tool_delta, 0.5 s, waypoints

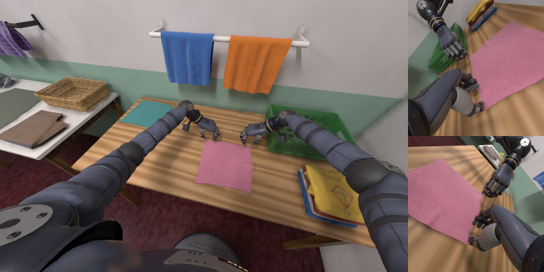R 241 567 461, -2 100 6, -98 -3 22, 28, tips 15 26 124, 21 69 125, 4 69 125, -13 69 122, -28 71 109. L 28 574 501, 5 100 6, -99 4 15, 35, tips 15 -21 124, 21 -73 125, 4 -71 125, -12 -72 122, -28 -71 109. Base. Head 14 48. Camera 627, 0 74 67, 100 0 0

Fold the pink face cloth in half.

R499508524500499499501t499499500i500500500m500499500r500500500l500500500 L495507520501500505487t500489499i500506500m500504499r500503500l500500500 B500500500 E499500
